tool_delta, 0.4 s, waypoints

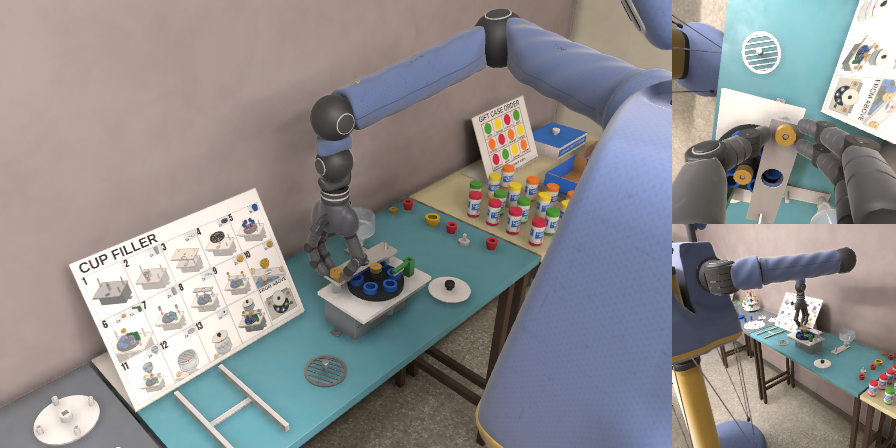R -10 790 1112, 0 100 0, -82 0 58, 32, tips 0 -28 176, 15 27 178, -15 27 178. Base. Camera 961, -1 52 86, 100 1 0

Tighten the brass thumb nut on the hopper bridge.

R497500500500500475499t500499500i500500500m500500500 B500500500
